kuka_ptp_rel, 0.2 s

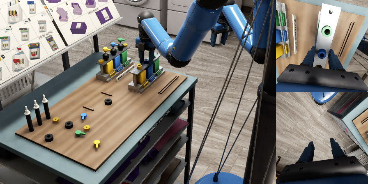R joints 28 -18 139 0 -112 0, 300 -337 165, 14 -8 -99, 48 88 -1, 53. L joints -29 26 80 0 -105 124, 527 -26 125, 1 0 -100, -100 -10 -1, 44. Torso joints 804. Base. Camera -419 1220 941, 53 -66 -54, -79 -61 -3

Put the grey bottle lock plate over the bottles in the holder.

L: PTP_REL {A1 0.00, A2 -0.11, A3 -0.73, A4 0.00, A5 0.85, A6 0.00}
L: GRIP(33.6)
